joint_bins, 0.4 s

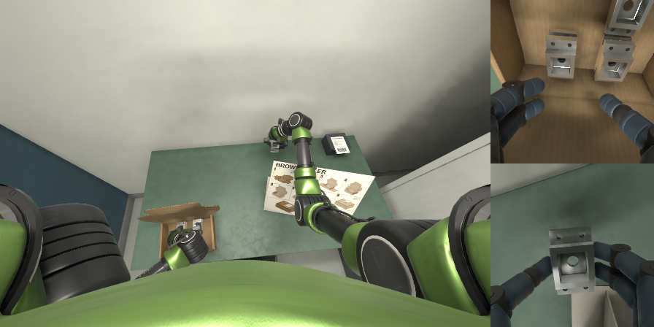R joints 0 18 83 39 -88 96, 621 -155 159, 16 -2 -99, -10 -99 1, 33, tips 0 -25 144, 12 26 147, -12 26 147. L joints -51 -48 129 -39 -106 -23, 210 247 116, 41 6 -91, -15 99 0, 55, tips 0 37 145, 12 -35 146, -12 -36 146. Torso joints 770. Base. Head 0 62. Camera 97 1 937, 47 0 -88, 0 -100 0

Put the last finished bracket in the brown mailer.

110 102 200 115 139 188 38 128 128 128 128 128 128 128 128 128 130 127 128 127 130 126 113 128 128 128 128 128 128 128 128 128 128 128 128 128 128 128
